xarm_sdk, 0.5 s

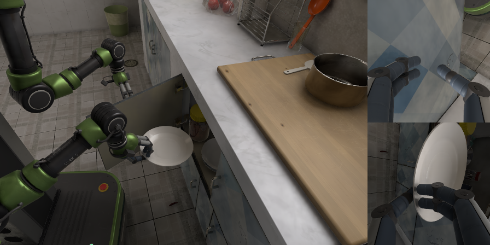R 412 45 269, 59 35 -73, 61 40 69, 0, tips 0 -23 149, 12 -8 133, -12 -9 132. L 308 327 251, 30 -64 -71, -31 63 -71, 26, tips 0 22 145, 12 -21 146, -12 -21 147. Camera 488 -463 924, 6 70 -71, 100 -5 3
right.set_servo_cartesian([412.2, 44.6, 269.3, 136.6, 1.7, 122.0])
right.set_gripper_position(0)
right.move_thumb(0.0, -23.5, 148.8)
right.move_index(11.5, -8.3, 132.6)
right.move_middle(-11.5, -9.3, 131.9)
left.set_servo_cartesian([308.0, 327.1, 251.5, -135.0, -0.5, -154.0])
left.set_gripper_position(175)
left.move_thumb(0.0, 22.2, 145.4)
left.move_index(11.5, -20.9, 146.5)
left.move_middle(-11.5, -20.9, 146.6)

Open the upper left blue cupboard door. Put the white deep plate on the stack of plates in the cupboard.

right.set_servo_cartesian([412.0, 44.5, 216.3, 136.1, 1.7, 122.1])
right.move_thumb(0.0, -7.5, 144.5)
right.move_index(11.5, -20.2, 121.3)
right.move_middle(-11.5, -21.1, 120.8)
left.set_servo_cartesian([307.6, 326.9, 197.9, -135.0, -0.4, -154.0])
left.set_gripper_position(176)
left.move_thumb(0.0, 21.8, 145.6)
left.move_index(11.5, -21.0, 146.4)
left.move_middle(-11.5, -20.7, 146.7)
